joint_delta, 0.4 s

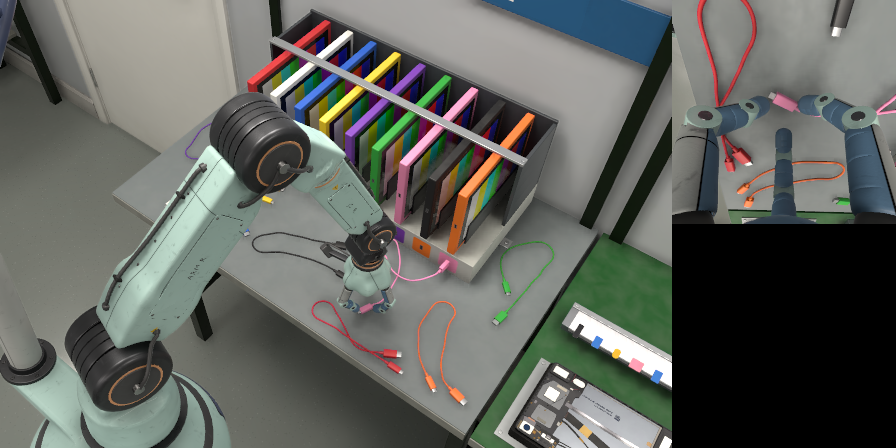R joints 16 34 115 5 24 2, 413 -130 36, 2 0 -100, 92 -40 2, 32, tips 0 -24 146, 21 12 147, -21 12 146. Torso joints 281. Base. Camera -185 -526 1205, 48 38 -79, 61 -79 -1

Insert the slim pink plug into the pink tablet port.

R497506501501492507506t500497501i503502500m498502501
